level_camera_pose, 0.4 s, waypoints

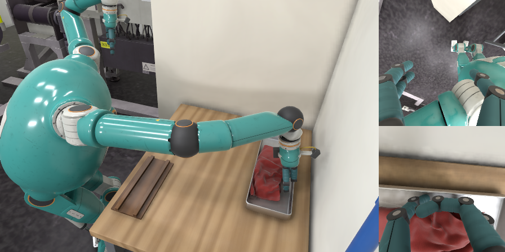R 324 679 613, 19 98 -8, -21 -4 -98, 20, tips 0 -32 145, 12 -22 97, -12 31 147. L -344 482 1230, -9 99 -3, 25 -1 -97, 106, tips 0 62 145, 12 -61 146, -12 -61 146. Base. Camera 1583, 1 60 80, 100 -1 0
R581670403519598492479496402020t500500500i500500500m500500500 L414620558491599497525499403106t500500500i500500500m500500500 B500500500

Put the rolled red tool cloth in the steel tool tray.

R579670404 L414621558491600496524499403107t500501500i500501500m500499501
